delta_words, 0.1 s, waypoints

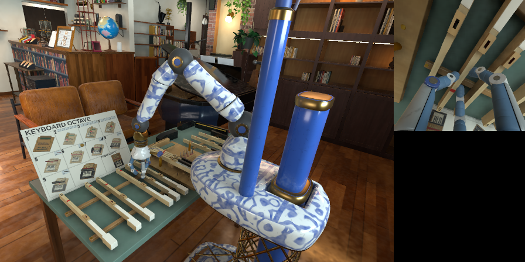R -218 613 908, 0 100 0, -60 0 -80, 24, tips 0 -8 146, 22 14 146, -21 14 146. Base. Camera 650, 3 38 92, 100 -8 0

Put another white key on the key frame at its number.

R right 0 close 15t500514492i496490497m503490497 B500500500
